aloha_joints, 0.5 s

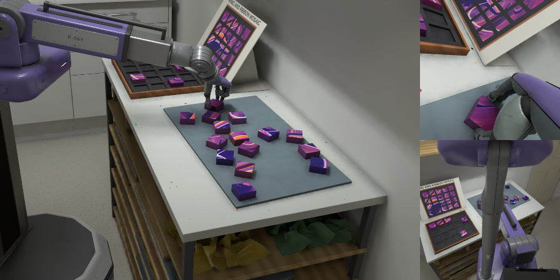R joints -13 80 108 34 -60 -65, 649 237 32, 1 0 -100, 42 91 0, 45, tips 15 18 122, 24 78 124, 6 77 123, -8 28 65, -17 31 56. Torso joints 695. Base. Camera 916 -1380 827, -15 85 -50, 98 20 5
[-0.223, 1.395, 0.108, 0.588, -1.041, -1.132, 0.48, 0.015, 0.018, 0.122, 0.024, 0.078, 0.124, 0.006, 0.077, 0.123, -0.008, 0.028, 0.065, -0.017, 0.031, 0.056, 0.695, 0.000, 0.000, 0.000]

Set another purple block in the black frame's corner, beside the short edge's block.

[-0.225, 1.461, 0.101, 0.564, -1.091, -1.079, 0.32, 0.015, 0.038, 0.117, 0.023, 0.072, 0.123, 0.006, 0.061, 0.119, -0.008, 0.028, 0.063, -0.016, 0.031, 0.057, 0.695, 0.000, 0.000, 0.000]
